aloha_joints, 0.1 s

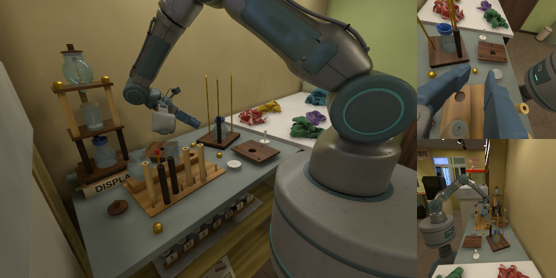R joints -46 45 91 -37 84 -32, 470 244 201, 8 -77 -63, -100 -9 0, 33. Torso joints 197. Base. Camera -227 411 453, 87 -27 -41, -32 -95 -6
[-0.803, 0.781, 1.595, -0.637, 1.460, -0.551, 0.36, 0.197, 0.000, 0.000, 0.000]

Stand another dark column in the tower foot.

[-0.899, 0.802, 1.554, -0.512, 1.543, -0.467, 0.36, 0.197, 0.000, 0.000, 0.000]
